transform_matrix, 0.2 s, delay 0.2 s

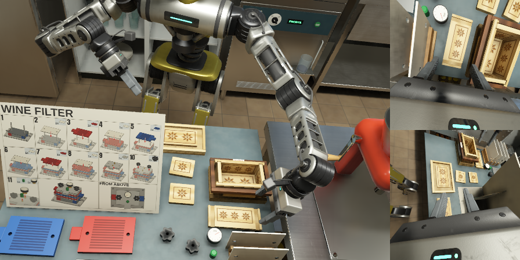R 372 -55 203, 18 72 -67, 82 26 51, 38. L 576 386 93, 6 -34 -94, -97 -25 3, 75. Base. Camera 1053 222 883, -65 -8 -76, -25 96 12
right matrix: -0.541 0.821 0.183 0.372 0.645 0.264 0.717 -0.055 0.541 0.506 -0.672 0.203; gripper: 0.038
left matrix: 0.243 -0.968 0.063 0.576 -0.905 -0.249 -0.344 0.386 0.349 0.027 -0.937 0.093; gripper: 0.075
base: 0.000 0.000 0.000

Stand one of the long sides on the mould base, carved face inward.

left matrix: 0.220 -0.972 0.078 0.579 -0.914 -0.234 -0.330 0.380 0.340 0.002 -0.941 0.052
